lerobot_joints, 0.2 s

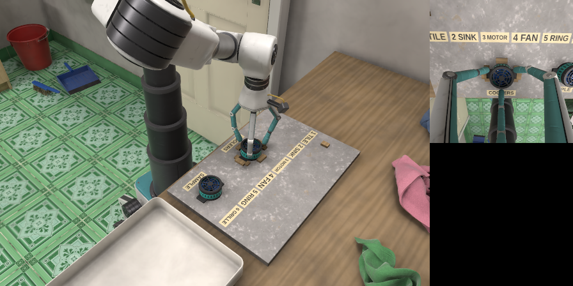R joints 87 12 -128 122 64 -61 -130, 343 55 50, 0 0 -100, -36 -93 0, 66, tips 0 -39 200, 34 19 199, -34 20 199. Torso joints 479. Base. Camera 853 -524 782, -55 48 -69, 66 75 -1
{"j1.pos": 87.1, "j2.pos": 11.6, "j3.pos": -127.6, "j4.pos": 122.4, "j5.pos": 64.3, "j6.pos": -60.6, "j7.pos": -129.9, "grip.pos": 38, "thumb_x.pos": 0.0, "thumb_y.pos": -39.3, "thumb_z.pos": 199.6, "index_x.pos": 34.0, "index_y.pos": 19.5, "index_z.pos": 199.3, "middle_x.pos": -34.3, "middle_y.pos": 19.6, "middle_z.pos": 199.5, "t1.pos": 479.1, "forward.pos": 0.0, "left.pos": 0.0, "turn_left.pos": 0.0}

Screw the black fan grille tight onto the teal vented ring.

{"j1.pos": 88.3, "j2.pos": 10.9, "j3.pos": -128.8, "j4.pos": 122.4, "j5.pos": 64.8, "j6.pos": -59.1, "j7.pos": -138.6, "grip.pos": 38, "thumb_x.pos": 0.0, "thumb_y.pos": -38.9, "thumb_z.pos": 199.6, "index_x.pos": 34.1, "index_y.pos": 19.5, "index_z.pos": 199.3, "middle_x.pos": -34.6, "middle_y.pos": 19.6, "middle_z.pos": 199.5, "t1.pos": 479.1, "forward.pos": 0.0, "left.pos": -0.1, "turn_left.pos": 0.0}
